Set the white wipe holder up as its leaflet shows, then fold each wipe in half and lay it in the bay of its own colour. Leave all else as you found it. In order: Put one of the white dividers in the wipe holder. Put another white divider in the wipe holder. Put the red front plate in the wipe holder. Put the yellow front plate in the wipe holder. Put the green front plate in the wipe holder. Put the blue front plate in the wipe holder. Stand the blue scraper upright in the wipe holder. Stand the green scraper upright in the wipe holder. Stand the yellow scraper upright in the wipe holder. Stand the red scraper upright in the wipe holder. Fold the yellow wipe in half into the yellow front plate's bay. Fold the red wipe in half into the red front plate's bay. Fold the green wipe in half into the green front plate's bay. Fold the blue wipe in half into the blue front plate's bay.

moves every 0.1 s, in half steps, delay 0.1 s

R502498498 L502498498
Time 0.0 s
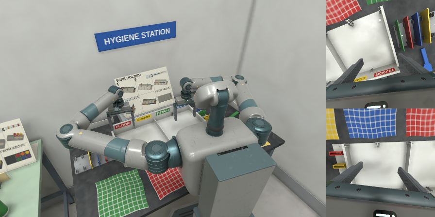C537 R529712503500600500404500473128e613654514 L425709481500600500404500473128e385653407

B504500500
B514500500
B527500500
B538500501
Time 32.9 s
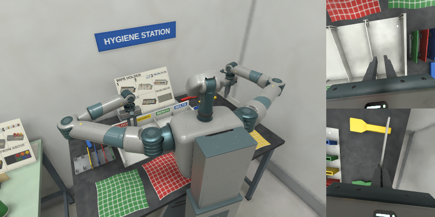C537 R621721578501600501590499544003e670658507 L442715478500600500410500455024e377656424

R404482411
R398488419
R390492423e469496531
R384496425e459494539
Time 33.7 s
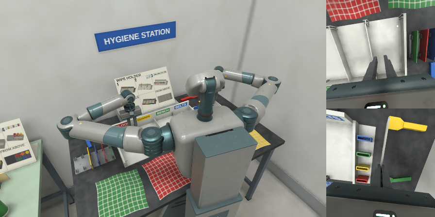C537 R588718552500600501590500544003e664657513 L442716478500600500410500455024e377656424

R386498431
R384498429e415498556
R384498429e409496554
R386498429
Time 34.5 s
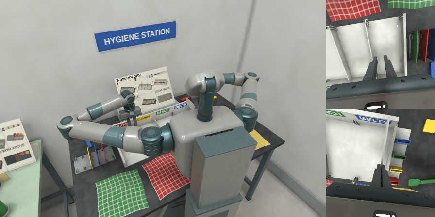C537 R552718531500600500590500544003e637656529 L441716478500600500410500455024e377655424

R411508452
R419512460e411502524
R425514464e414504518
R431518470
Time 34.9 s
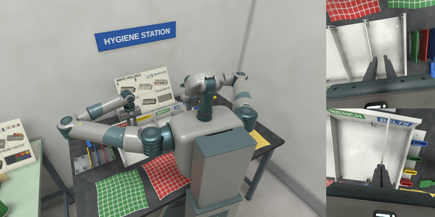C537 R537719523500600500590500544003e621657534 L441716478500600500410500455024e377656424

R443524477
R460532485
R476538495
R488540500
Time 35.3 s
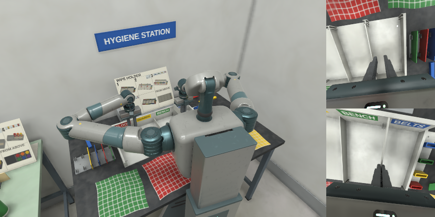C537 R527723519500600500590500544003e610659536 L441716478500600500410500455024e377656424

R496530502
R500518500
hold
R502502498
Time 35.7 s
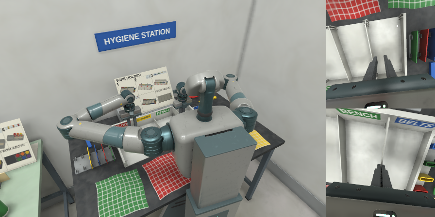C537 R525729519500600500590500544003e608663536 L441716478500600500410500455024e377656424

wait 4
R504500500
hold
hold
hold
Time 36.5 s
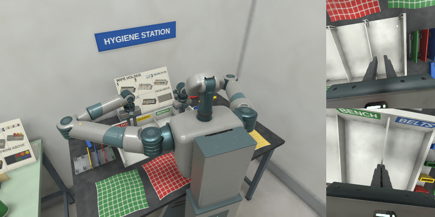C537 R525729519500600500590500544003e609663536 L441716478500600500410500455024e377656424

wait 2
R502498500
R500500502
R498502504
R498506506
R498508504
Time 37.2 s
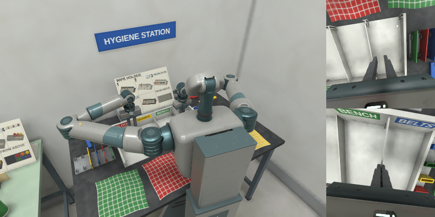C537 R525730520500600500590500544003e608663536 L441716478500600500410500455024e377656424

R500512502
R500516500
R502518500
R502520500
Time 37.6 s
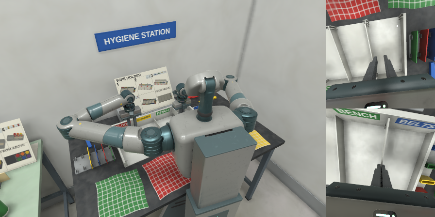C537 R525732520500600500590500544003e608665536 L441716478500600500410500455024e377656424

R502522500500500500500
R502526498
R502528498
R502530498
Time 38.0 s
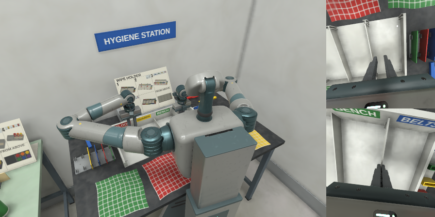C537 R525735520500600500590500544003e608667536 L441716478500600500410500455024e377656424

R502528500
R502526498
R502522498
R502516498
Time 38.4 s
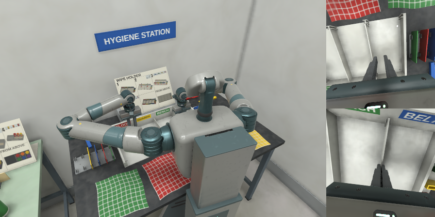C537 R524740520500600500590500544003e608670536 L441716478500600500410500455024e377656424

hold
R504508498
hold
hold
R504506498500500500512
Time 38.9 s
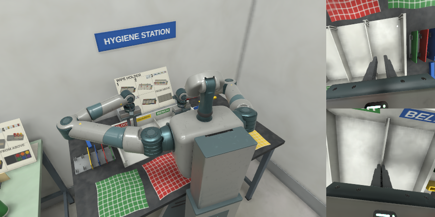C537 R524741521500600500590500544003e608671536 L441716478500600500410500455024e377656424

R504502498500500500521
R502498498
R502490498
R502488498
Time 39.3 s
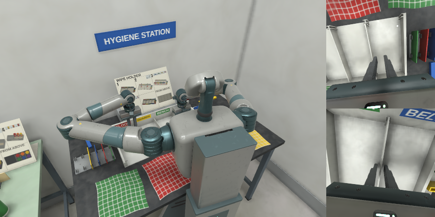C537 R525742521500600500590500544024e608671536 L441716478500600500410500455024e377656424

R502486498
R502472500
R502454500
R502436500
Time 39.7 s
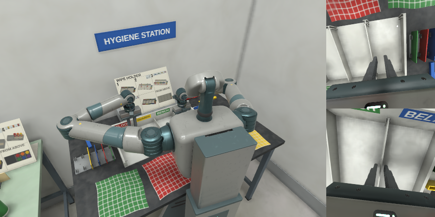C537 R525740520500600500590500544024e608670536 L441716478500600500410500455024e377656424

R504426498500498500500
R516424500500496500500e510450502
R532430501500492500500e530450499
R560444506500486500500
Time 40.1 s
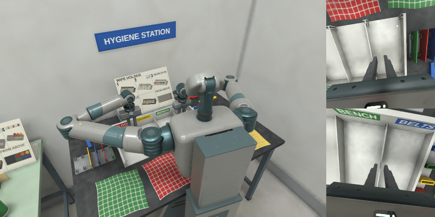C537 R525729520500600500589500545024e609664536 L441716478500600500410500455024e377656424

R584458508498480500500
R606466511498476500500
R616472511500472500500
R618476511500470500500
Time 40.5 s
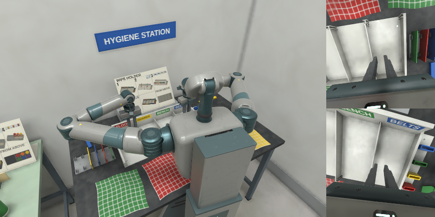C537 R536722522500600500585500553024e620658534 L441716478500600500410500455024e377656424

R616480509502470504503
R612486507502468510500e636498440
R610492505504464518503
R606496503505462524500
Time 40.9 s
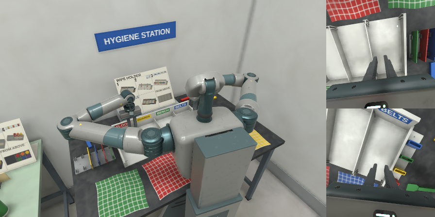C537 R554718524497600501575502566027e641657527 L441716478500600500410500455024e377656424

R602500499507462526503
R600500499507462528500
R600500497507460530500
R600500497507460530500
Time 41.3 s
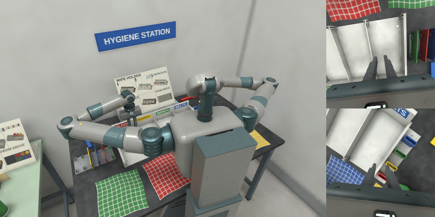C537 R571718525483599502558509581033e666660511 L442715478500600500410500455024e377656424

R598498497507460530505
R598498497507460530500
R600496497507460530503
R600496497507460530500
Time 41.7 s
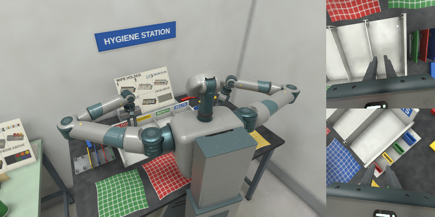C537 R586718524467594499537514592038e685660489 L442715478500600500410500455024e377656424

R600496497507460530503
R600496495509460530500
R600496495509460530503
R600496495509460530500
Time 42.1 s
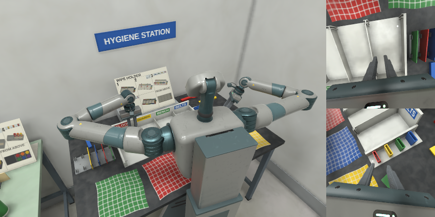C537 R602718524452588493514515598044e695658470 L442715478500600500410500455024e377656424

R600498493507460530503
R600496493507460530500
R602496493507460530500
R602494493507460530500
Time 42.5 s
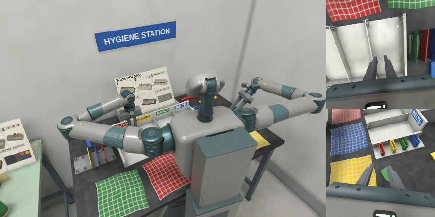C537 R619718524441579484490512599050e699656460 L442715478500600500410500455024e377656424

R600496491507460530504
R594496492507462528500
R584496494507466524500
R560496494504474516500
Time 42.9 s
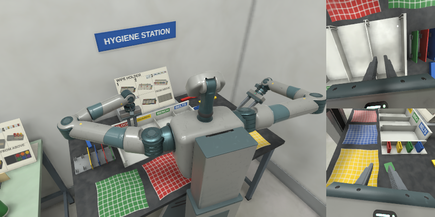C537 R635717523433569473468505595054e699656459 L442715478500600500410500455024e377656424

R536498495502484510500
hold
hold
hold
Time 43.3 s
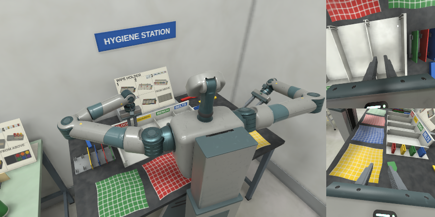C537 R643717523430564467457500590054e698657462 L442715478500600500410500455024e377656424

hold
R500498498
hold
B496500500
B485500500
B469500500
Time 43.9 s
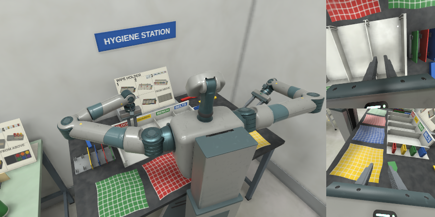C537 R643718522431564467457500590054e698657461 L442716478500600499410500455024e377656424

B455500500
R502492488502500500500 B446500501
B444500501
B450500500
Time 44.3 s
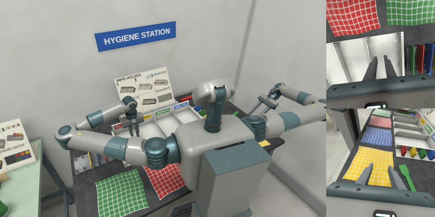C537 R649717502431564467457500590054e703657445 L447715457500600500411500455024e381656407

R496502506 B461500500
B477500500
hold
hold
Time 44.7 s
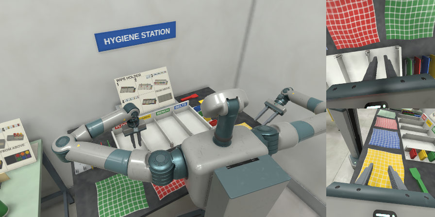C537 R653717489431564467457500590054e707657430 L451715444500600500411500455024e386656391

hold
hold
hold
hold
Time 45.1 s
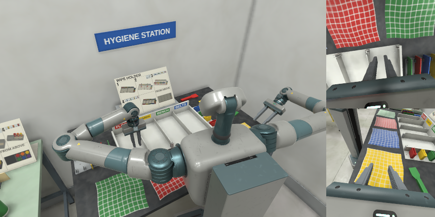C537 R652717490431564466457500590054e707657429 L451716445500600499411500455024e386656391

hold
hold
hold
hold
